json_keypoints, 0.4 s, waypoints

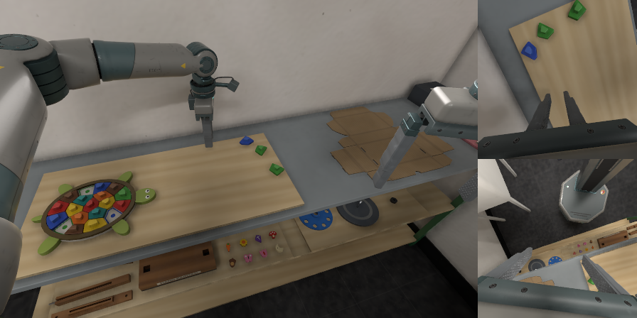R 439 -243 262, 0 0 -100, 0 100 0, 128. L 687 229 82, -1 0 -100, -97 -26 1, 33. Base. Camera 136 16 572, 69 14 -71, 20 -98 0
{"right": {"points": [439.7, -242.5, 382.3, 439.5, -316.8, 262.4, 439.5, -168.8, 262.1]}, "left": {"points": [688.7, 228.7, 201.6, 661.5, 222.4, 82.0, 712.5, 235.9, 81.3]}, "base": [0.0, 0.0, 0.000]}

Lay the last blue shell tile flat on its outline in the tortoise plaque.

{"right": {"points": [439.6, -243.2, 382.2, 439.4, -317.3, 262.3, 439.5, -169.3, 262.2]}, "left": {"points": [770.5, 131.7, 188.6, 744.8, 127.5, 68.6, 796.8, 136.6, 68.7]}}
